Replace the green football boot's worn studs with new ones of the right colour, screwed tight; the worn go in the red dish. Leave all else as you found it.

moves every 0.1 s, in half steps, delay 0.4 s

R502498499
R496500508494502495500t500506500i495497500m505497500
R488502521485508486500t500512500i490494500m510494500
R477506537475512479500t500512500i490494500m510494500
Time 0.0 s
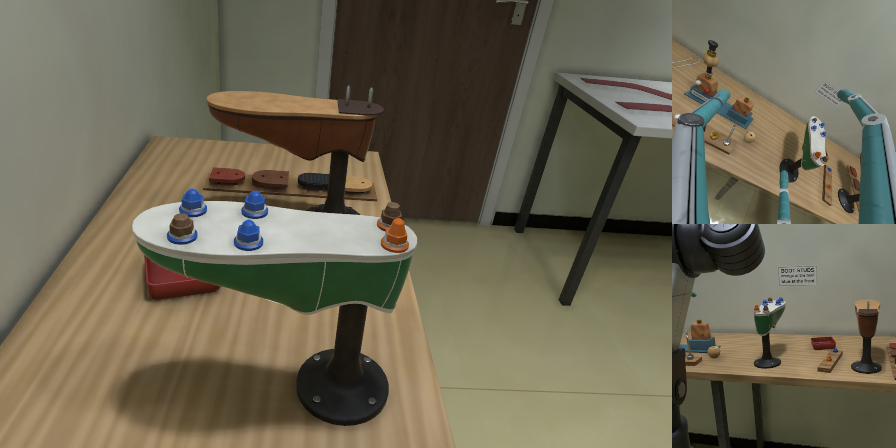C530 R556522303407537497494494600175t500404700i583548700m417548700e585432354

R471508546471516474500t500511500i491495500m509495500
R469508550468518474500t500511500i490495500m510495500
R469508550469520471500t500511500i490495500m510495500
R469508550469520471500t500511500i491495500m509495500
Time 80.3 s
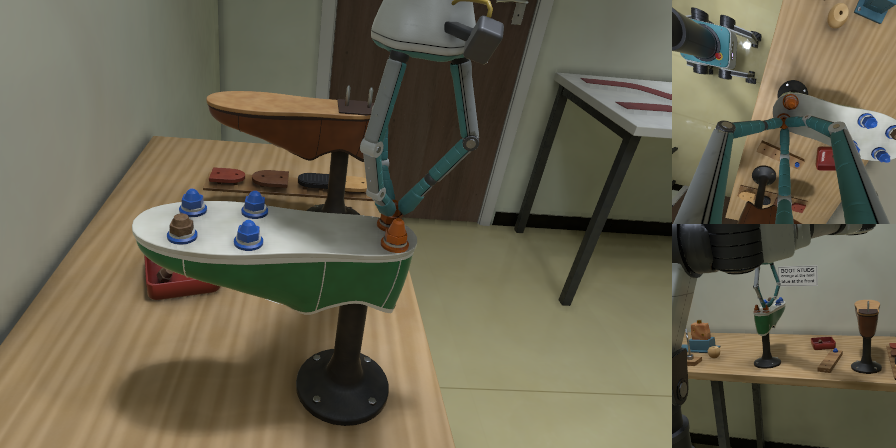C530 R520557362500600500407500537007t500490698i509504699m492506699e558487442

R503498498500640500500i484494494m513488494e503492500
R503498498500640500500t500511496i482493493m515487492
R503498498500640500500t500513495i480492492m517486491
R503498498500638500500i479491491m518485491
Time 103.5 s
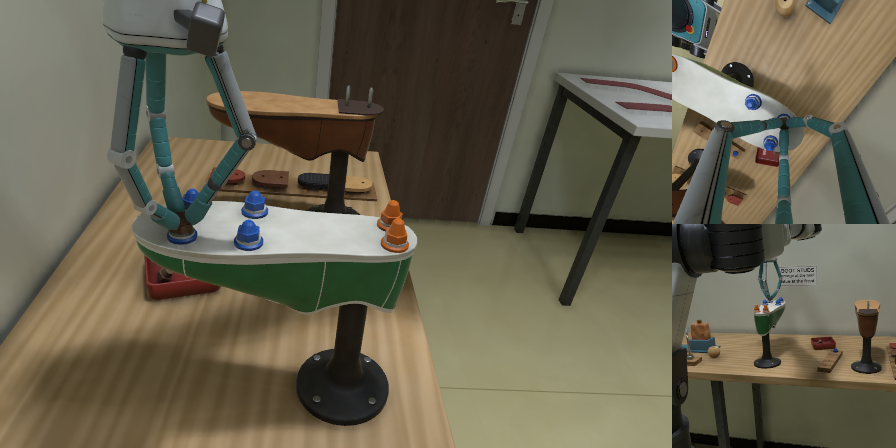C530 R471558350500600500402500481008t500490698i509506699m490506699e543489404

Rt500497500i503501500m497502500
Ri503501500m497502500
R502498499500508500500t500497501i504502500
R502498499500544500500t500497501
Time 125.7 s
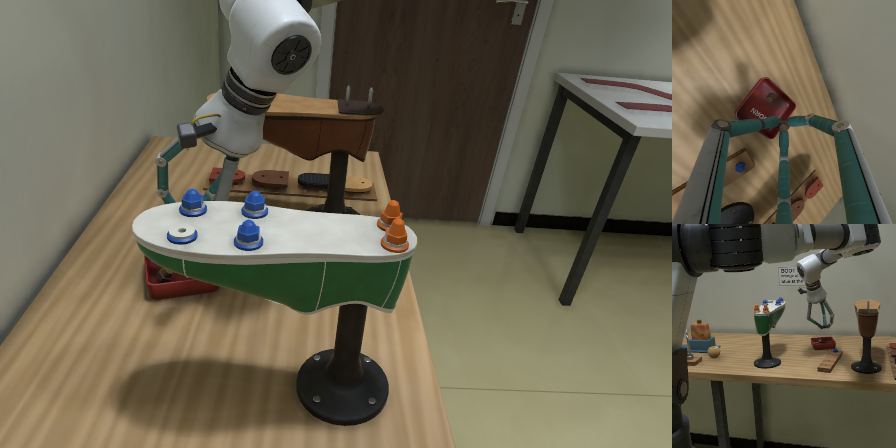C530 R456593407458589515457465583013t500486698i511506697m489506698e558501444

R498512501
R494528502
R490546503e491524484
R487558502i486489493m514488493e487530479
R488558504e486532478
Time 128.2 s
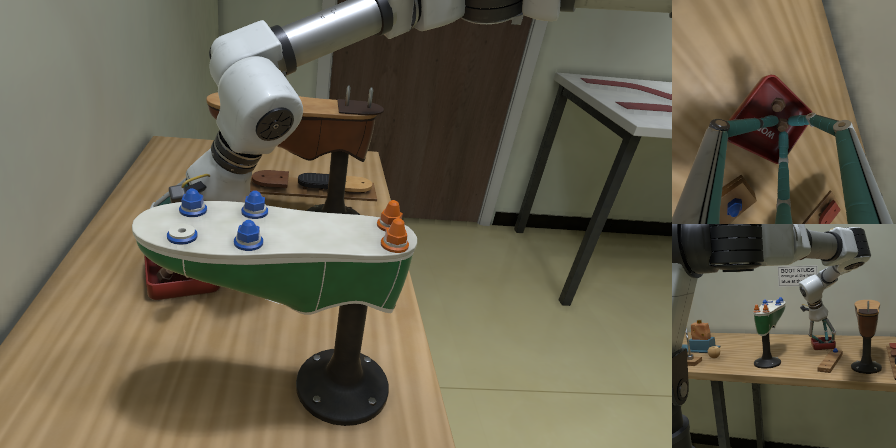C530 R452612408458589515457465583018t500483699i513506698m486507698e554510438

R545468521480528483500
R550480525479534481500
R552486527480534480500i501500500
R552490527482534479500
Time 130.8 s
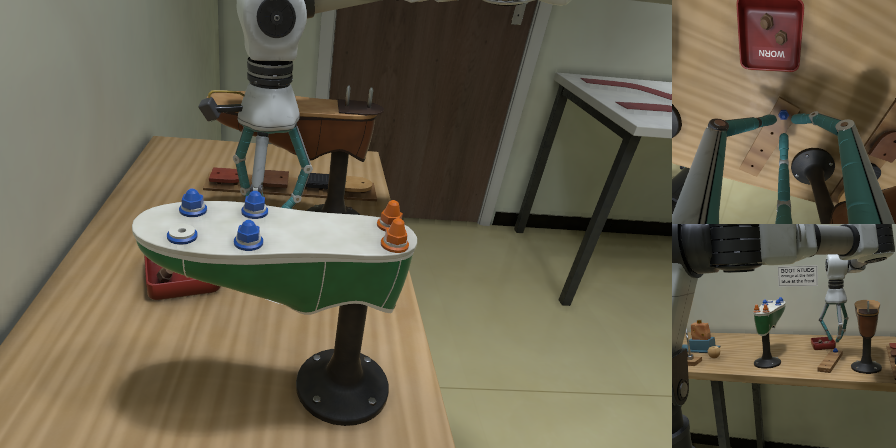C530 R483599422501600500514500599027t500480699i517510699m483510699e565506453

R502530499
R503524498
R502518499
hold
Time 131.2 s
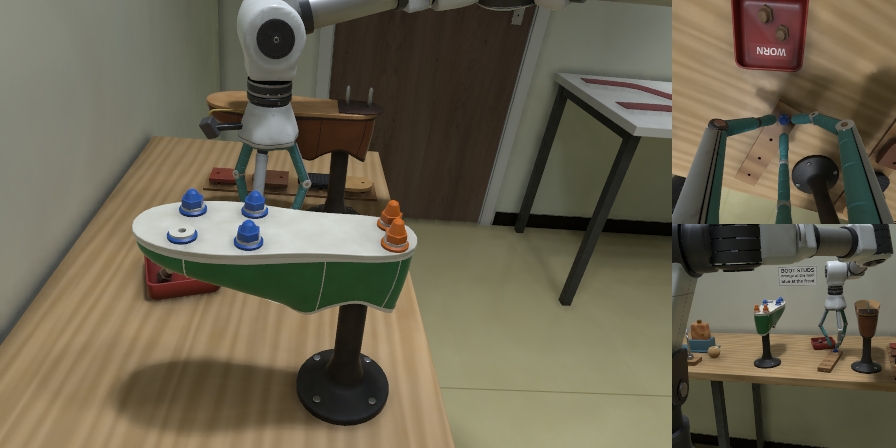C530 R483606422500600500513500599027t500480699i517510699m483510699e564508452

hold
R503498498
Rt500502500i498499500m502499500
Rt500508500i493496500m507496500
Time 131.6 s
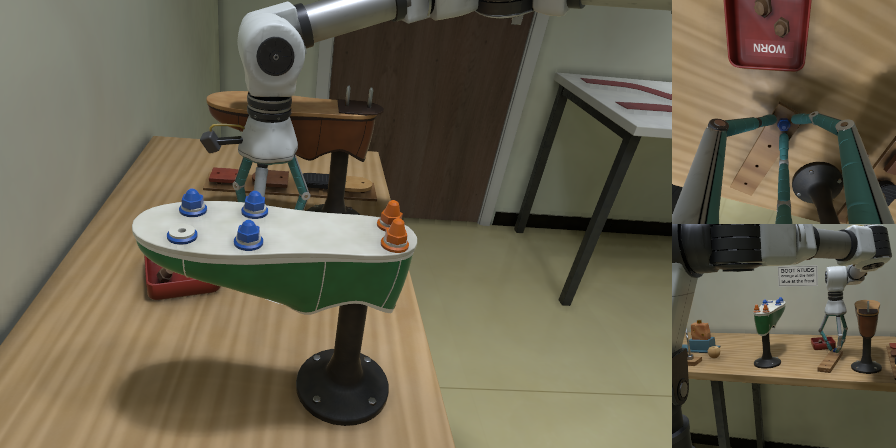C530 R483610422500600500513500599027t500480699i517510699m483510699e563510451

Rt500501500i498499500m502499500
Rt500507498i492495497m509495497
Rt500512496i485491494m516491494
Rt500517494i479488491m521488491
Ri480489492
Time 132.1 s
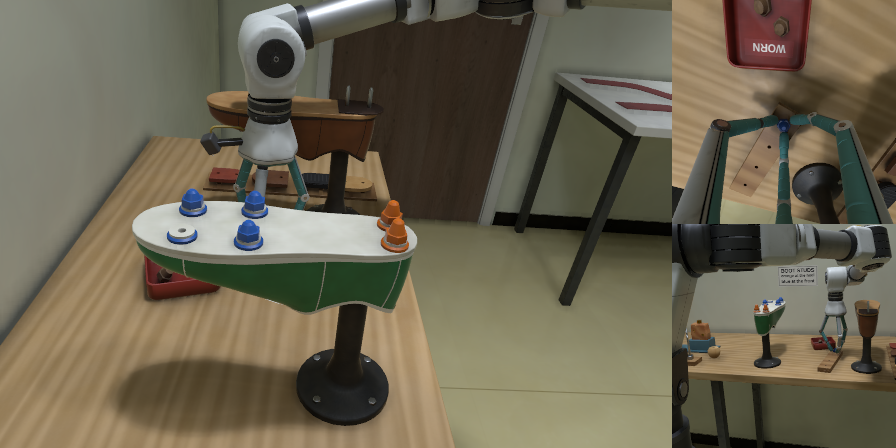C530 R483611422500600500513500599018t500485699i513508699m486508699e563510451

hold
hold
R503486498m519488492
R502472496500498500500
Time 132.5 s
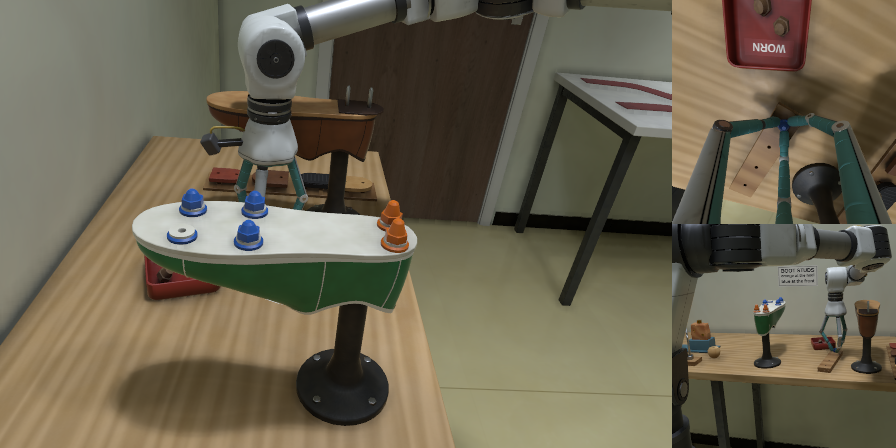C530 R483611422500600500513500599013t500487698i511506698m489507698e563510451

R501450492500492500500
R501432487500484500500
R499412478500472500500
R499398468500464500500
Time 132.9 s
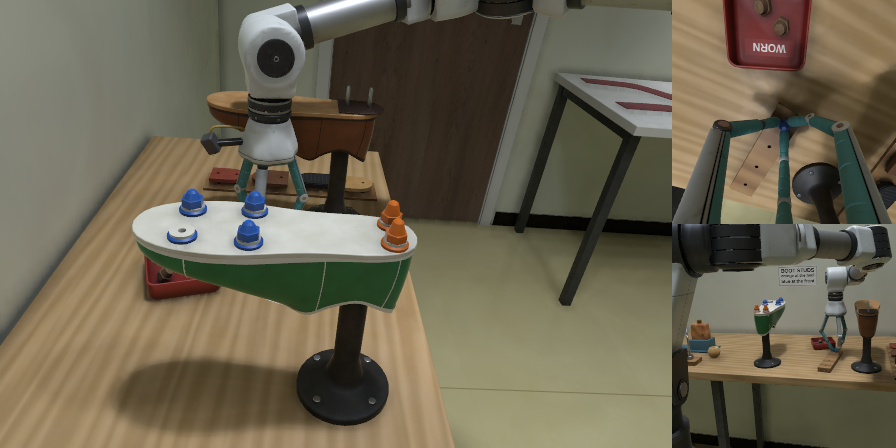C530 R483610422500600500513500599013t500487698i511506698m489507698e563510451

R494388455500458500500
R493386443500454500500
R492388431500452500500
R492392424500452500500e476454463
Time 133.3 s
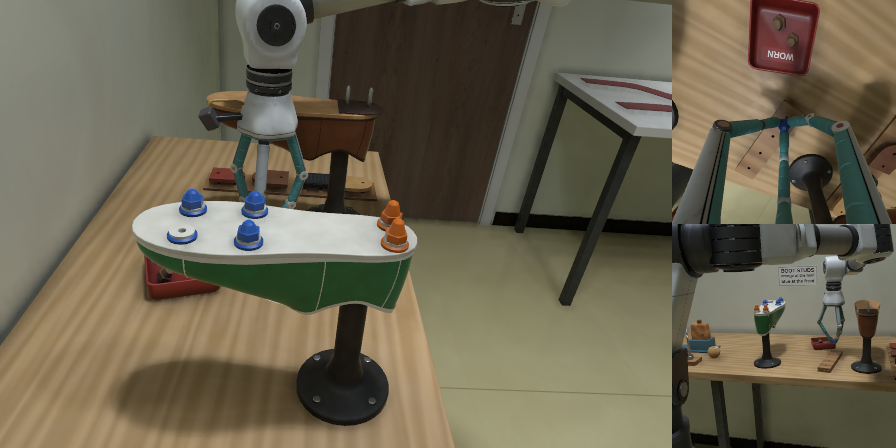C530 R483599419500600500502500600013t500487698i511506698m489507698e564506452

R490396418500454500500
R489398414502454499500
R488404409502454499500
R489408407500454500500
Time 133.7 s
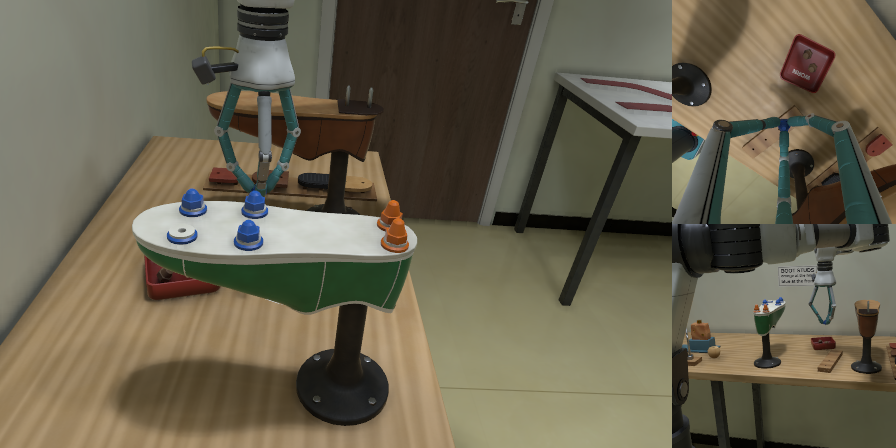C530 R481577408500600500471500596013t500487698i511506698m489507698e561497449

R490414401500454500500
R489420397500454500500
R487428391500454500500
R485434387500454500500
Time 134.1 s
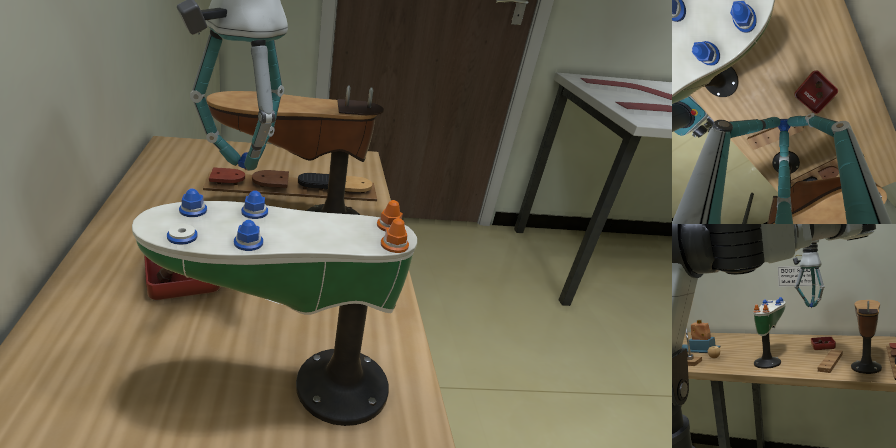C530 R478563395500600500449500586013t500487698i511506698m489507698e557491441

R484446383500454500500
R485458382500454500500
R486486389501456502500
R488510402500460503500
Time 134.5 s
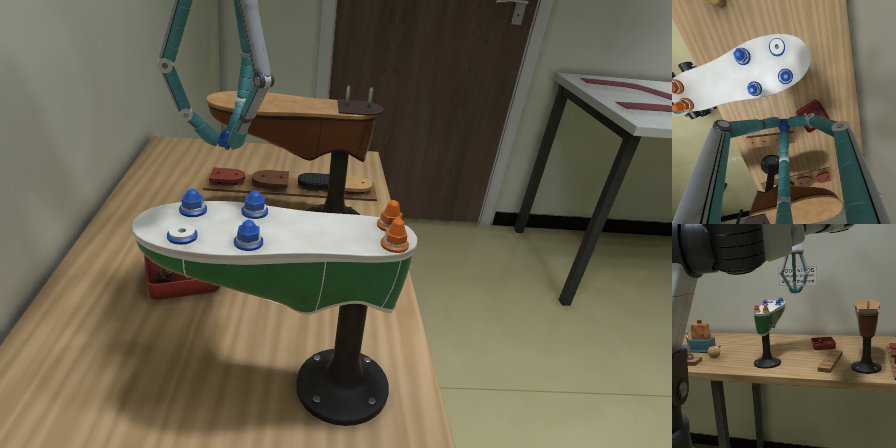C530 R475548375500600500425500566013t500487698i511506698m489507698e550484424

R492536431500468503500
R495546456500474500500
R500544480500480500500
R501534492500486500500
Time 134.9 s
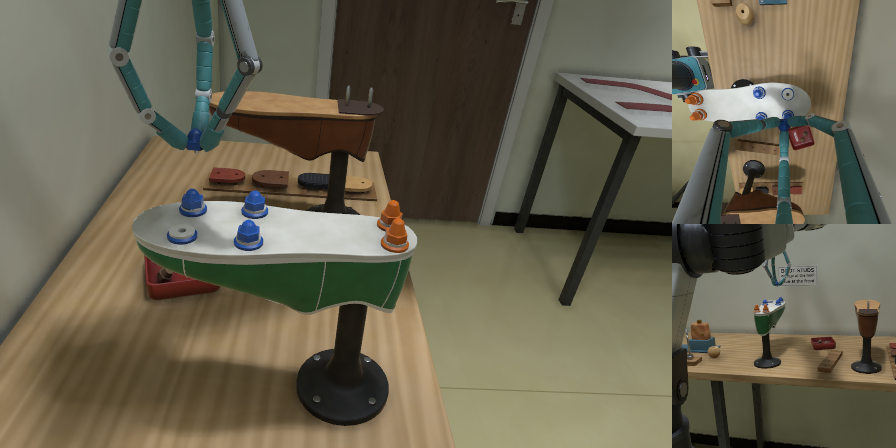C530 R473544358500600500411500546013t500487698i511506698m489507698e546482411

R503518498
hold
hold
R503498498
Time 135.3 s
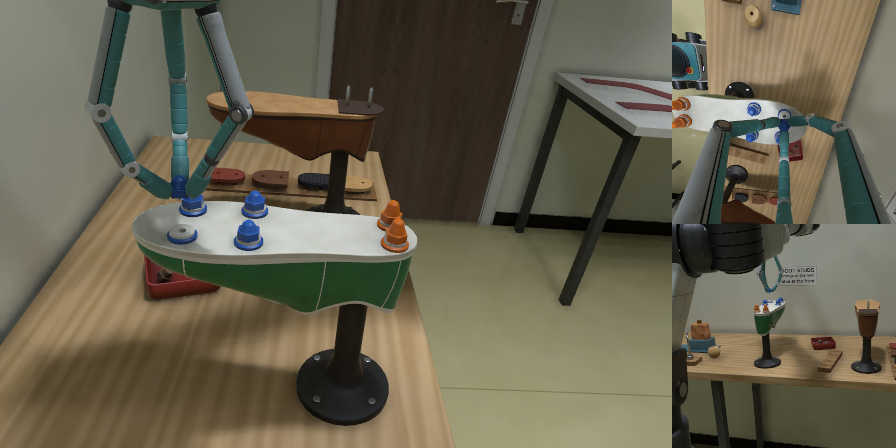C530 R471552350500600500405500531013t500487698i511506698m489507698e544487403

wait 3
R504506499
R503514500
R503518500
R502518499
R502514499t500513496i480490492m520489492
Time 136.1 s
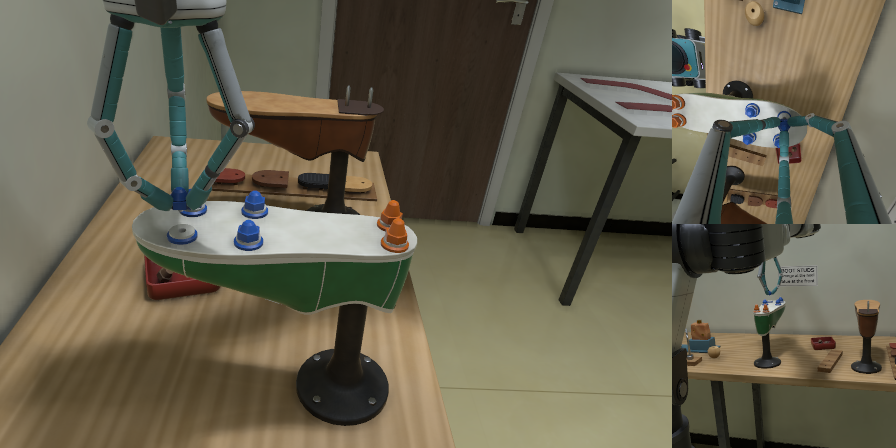C530 R471553350500600500405500530013t500487698i511506698m489507698e544487403

R502512499
R502510499
R503508498
R503506498
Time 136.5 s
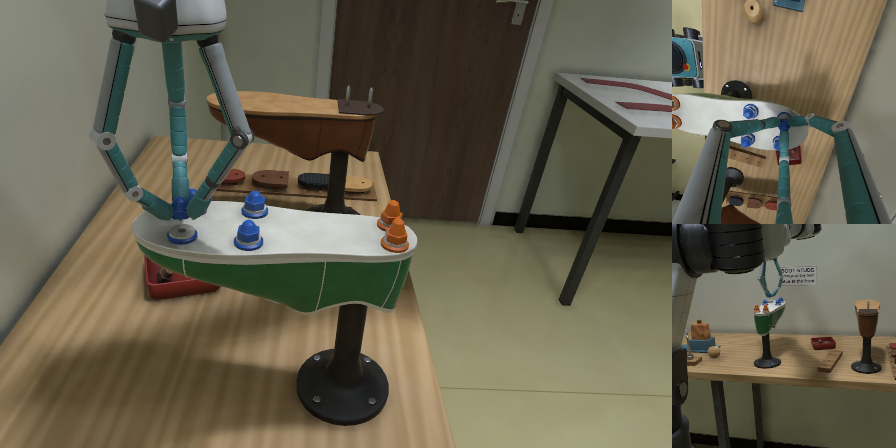C530 R471557350500600500405500530013t500487698i511506698m489507698e543489404

R503504498
R503502498500514500500
R503502498500530500500
R503502498500542500500
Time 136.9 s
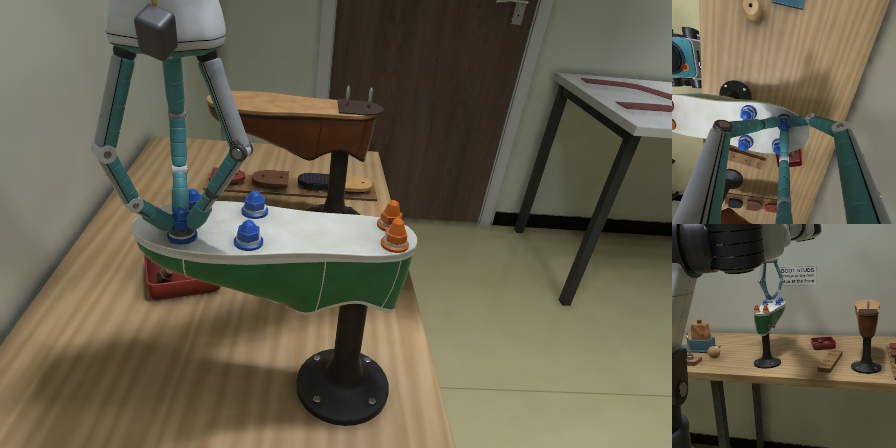C530 R471559350500600500405500530013t500487698i511506698m489507699e543490404

R503500498500552500500
R503500498500576500500
R503502498500606500500e500496497
R503502498500626500500
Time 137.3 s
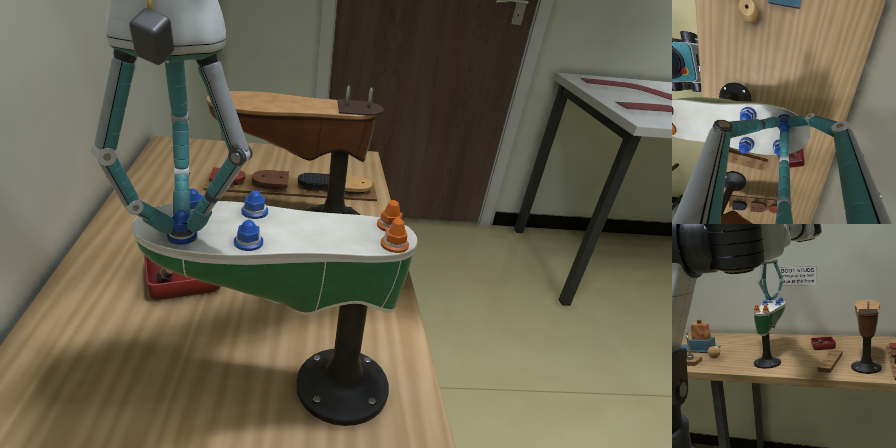C530 R471559350500600500408500539013t500487698i511506698m489507699e543490404

R503500498500636500500
R503502498500638500500
R503502498500638500500
R503502498500638500500
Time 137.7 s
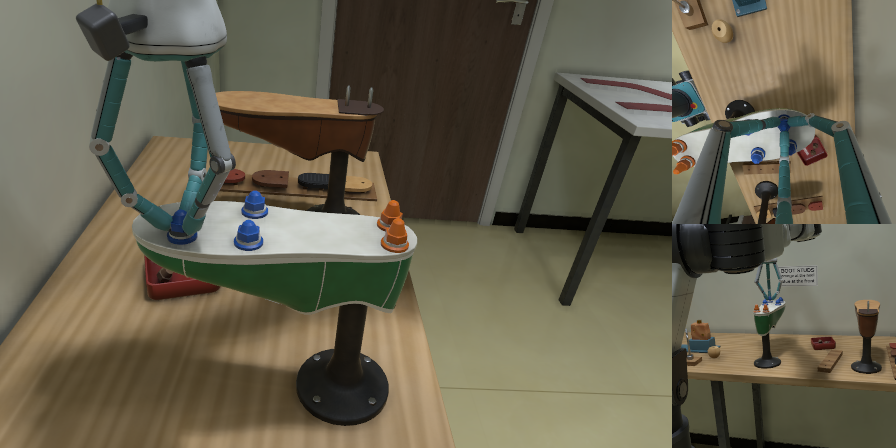C530 R471559350500600500430500571013t500487698i511506698m489507699e543490404

R503502498500638500500
R503502498500638500500
R503502498502638499500
R503502498502638499500
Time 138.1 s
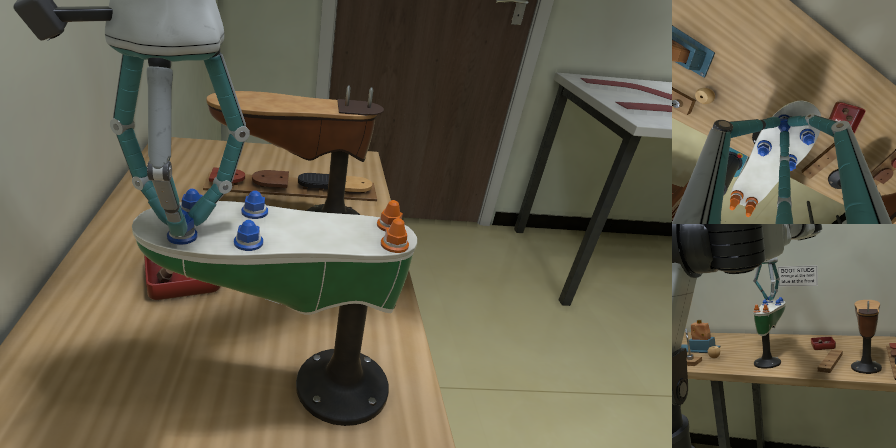C530 R471559350500600500512500599013t500487698i511506698m490507699e543489404

R503502498500638500500
R503502498500638500500
R503502498500638500500
R503502498500638500500i479491492m519487491e498496494
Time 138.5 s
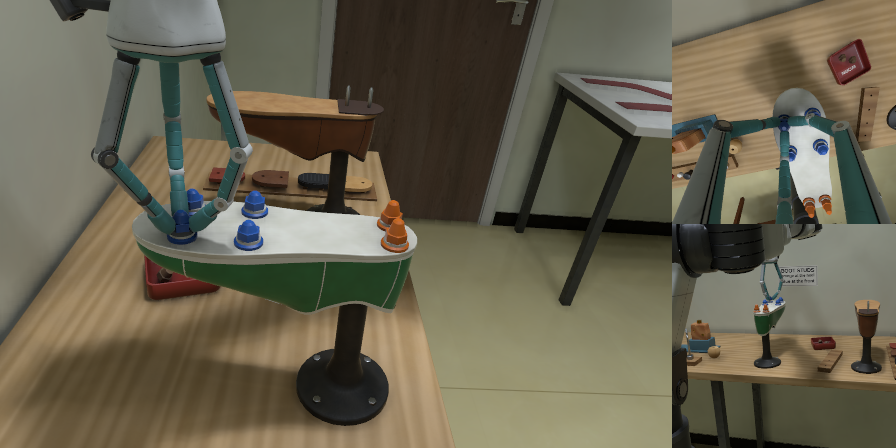C530 R471559350500600500581500559013t500487698i511506698m490507698e543489403

R503502498500638500500
R503502498500638500500
R503502498500638500500
R503502498500638500500
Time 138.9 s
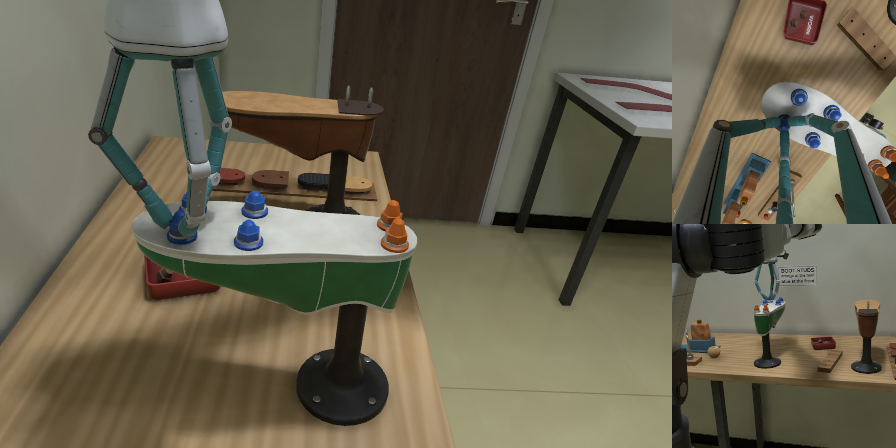C530 R471559350500600500598500482013t500487698i512506698m490507698e544488404

R503502498500638500500
R503502498499638498500
R503502498499638498500
R503502498500638500500
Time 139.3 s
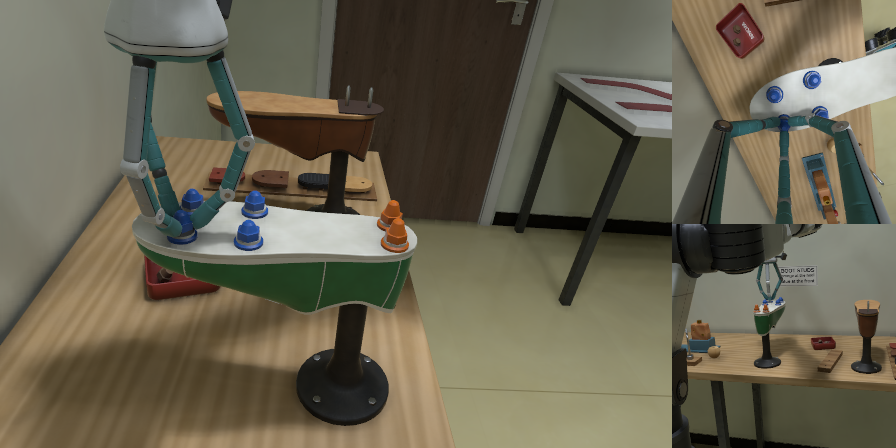C530 R471559350500600500554500416013t500487698i511506698m489507698e544487404

R503502498500630500500
R503502498500592500500
R503502498500548500500
hold
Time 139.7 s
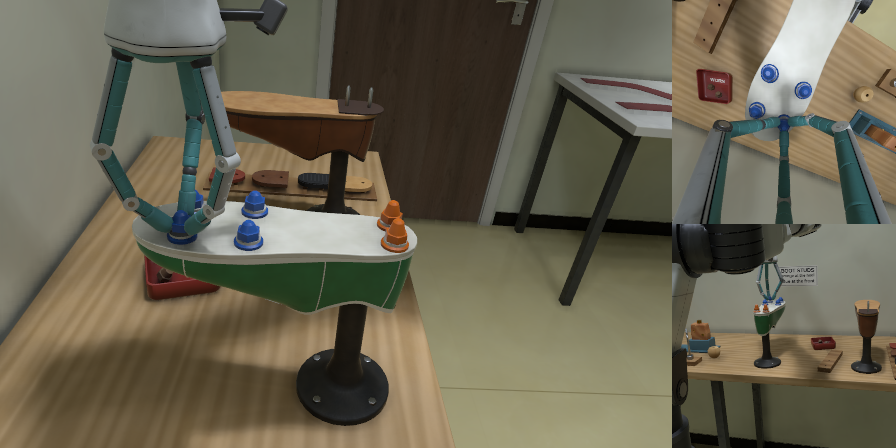C530 R471559350500600500486500401013t500487698i511506698m489506698e544486403

hold
hold
Rt500510497i485493495m515492494
Rt500504499i495498498m505497498
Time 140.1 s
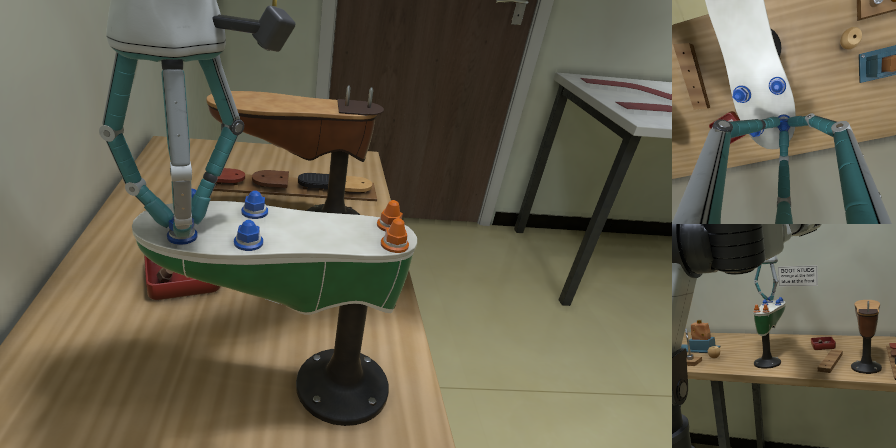C530 R471559350500600500433500426013t500487698i511506698m489506698e544486403

R505502496500498500500t500499500i501500500m499500500
Rt500499500i501501500m499500500
R503496498t500498500i501501500m499501500
R504490499500498500500t500500499m501500500
R504484499500484500500t500499500i501501500m500501500
R504482499500464500500
R503486498500428500500
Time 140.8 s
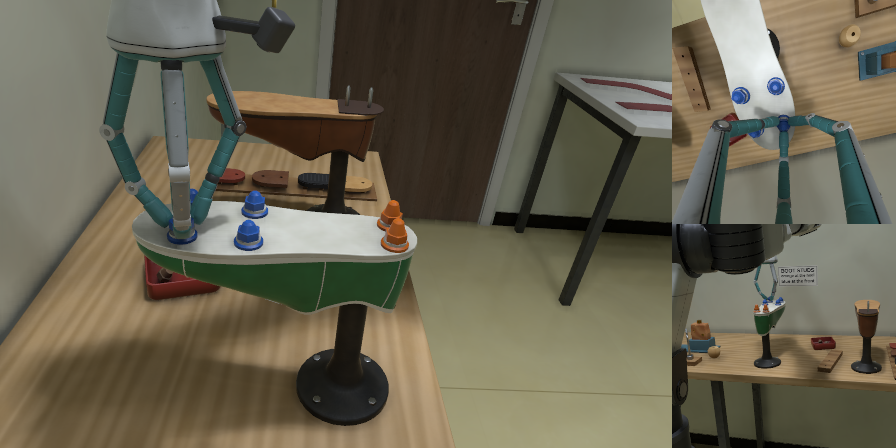C530 R471560350500600500432500426017t500485699i512507698m487507699e544486404

R503492498500396500500i501500500m499500500
R503496498500374500500t500499500i502501500m498501500e498504494
R502498499501366502500i502501501
R502498499501364502500t500498501
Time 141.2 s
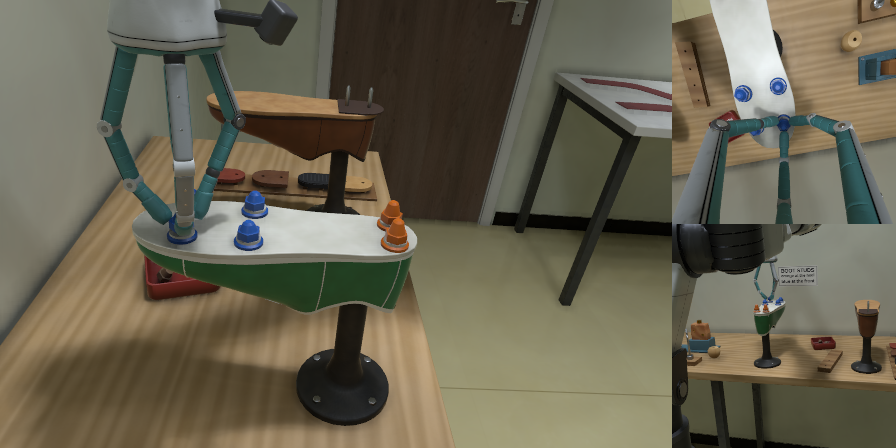C530 R471558350500600500442500418019t500484699i513508699m487508699e544485404

R503498498501364502500m499500501
R504498499502364499500
R504498499502364499500
R503498498500364500500
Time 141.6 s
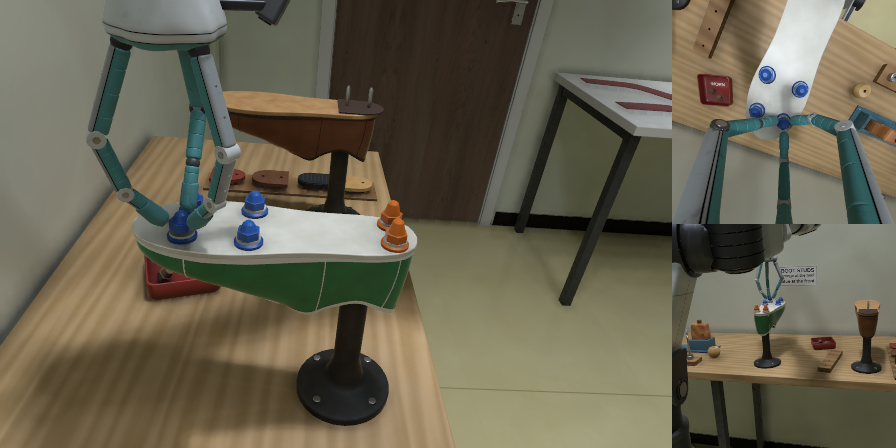C530 R471557350500600499511499401022t500483699i515509699m485509699e544485403

R503498498500364500500
R503498498500364500500
R503496498501362502500
R503496498501362502500
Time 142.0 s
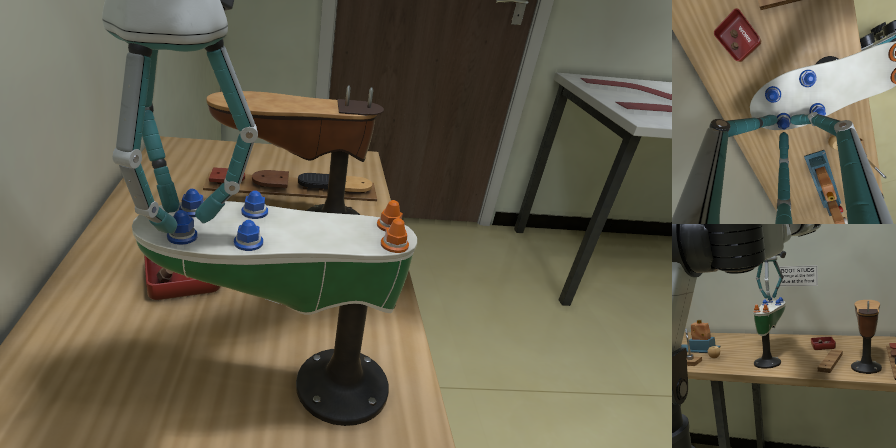C530 R471557350501600500573500432024t500481700i516509699m484509700e544486403

R503496500500364500500
R503498500500364500500
R503498500500364500500
R503498498500362500500
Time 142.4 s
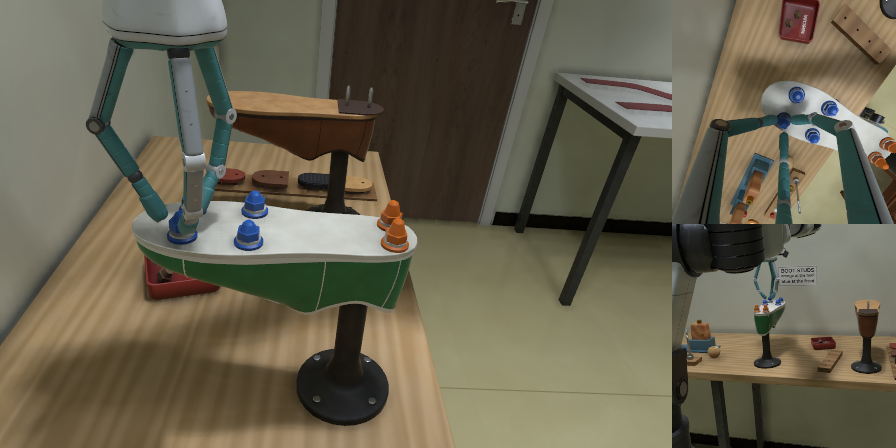C530 R471557350500600500599500517024t500481700i516509699m484509700e544487403

R503498498500364500500
R503498498500364500500
R503498498500364500500
R504498499500362500500e499502498
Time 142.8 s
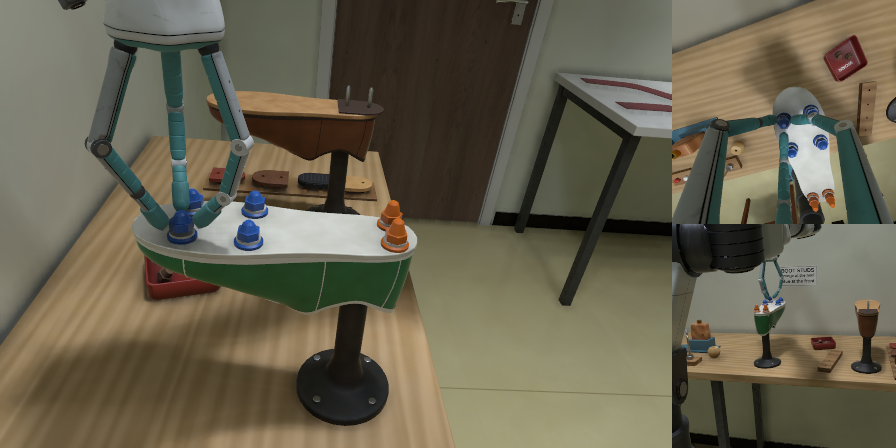C530 R471557350500600500555500583024t500481700i516509699m484509700e544488404

R503496498500362500500
R503496498500364500500
R503496498500364500500t500504500i498498500m503498500
R503496498500364500500t500506500i496497500m505497500
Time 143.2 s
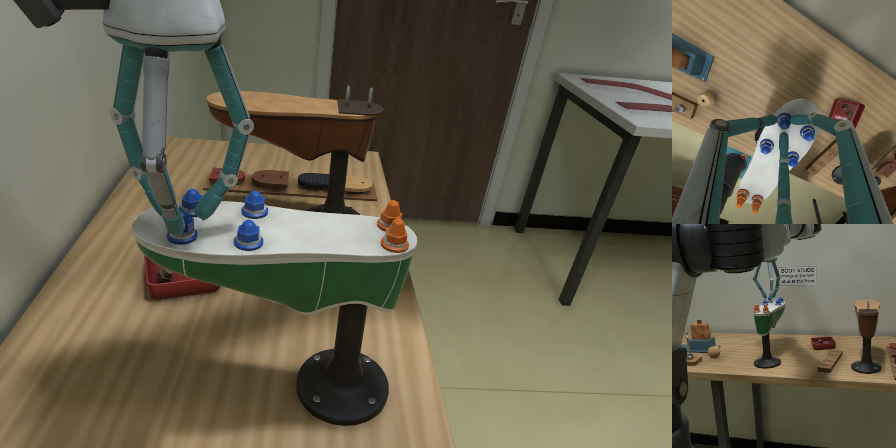C530 R471557350500600500477500597024t500481700i516509699m484509700e543489404

R503498498500370500500t500506500i496497500m505497500
R502498499500408500500t500506500i496498500m505497500
R502498499500452500500i496498500m504498500
Rt500504498i495497498m507497497
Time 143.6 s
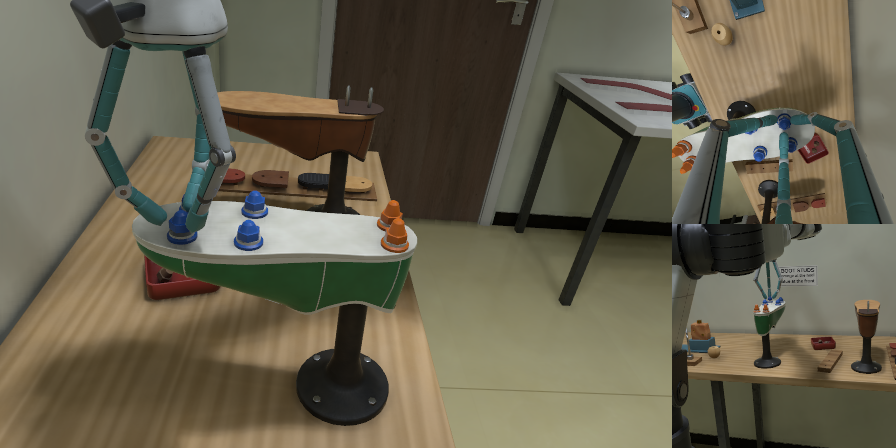C530 R471557350500600500414500550020t500484700i515508699m486508700e543489404

R503498498500506500500t500506497i492496497m510495496
R503500498500546500500i493496497m509496496
R503498498500590500500t500507498i492496497m511495496
R503498498500624500500
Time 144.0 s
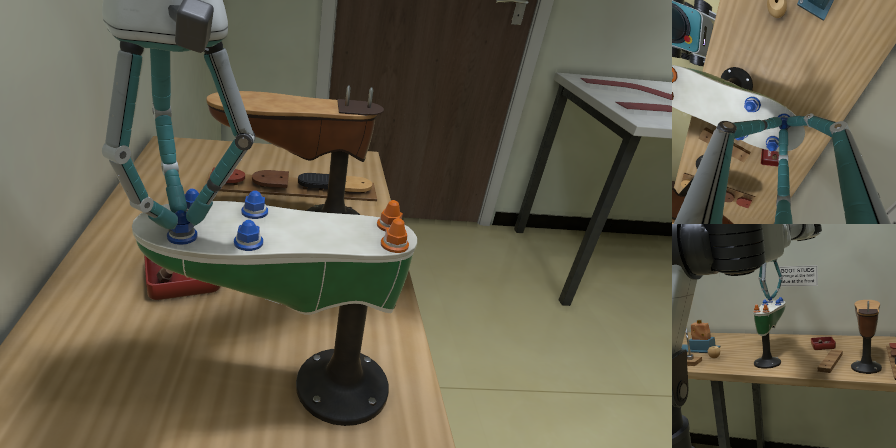C530 R471557350500600500400500502009t500489700i510505700m490505700e543490404

R503498498500636500500m509493497
R503498498500640500500i491497497e499496496
R503498498500640500500
R503498498500640500500m508492496
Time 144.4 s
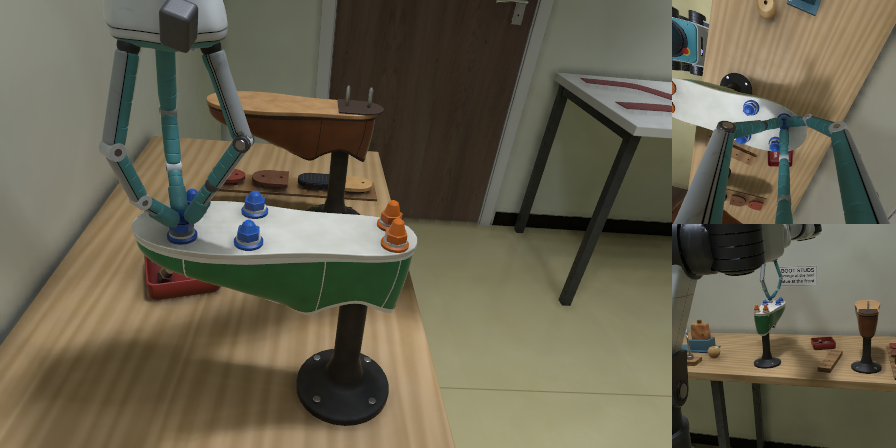C530 R471557350500600500403500524007t500491699i509504699m491506699e543490404

R503498498500640500500i490497497
R504498499500640500500
R504498499500640500500i490498497
R504500499500640500500
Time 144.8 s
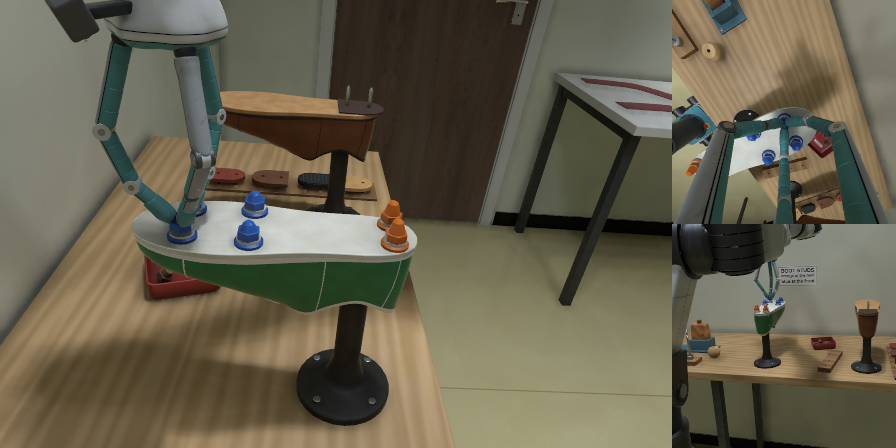C530 R471557350500600500451500587007t500491699i509504699m491506700e543489404

R503500498500640500500
R503500498500640500500
R505500496500638500500
R505500496500638500500
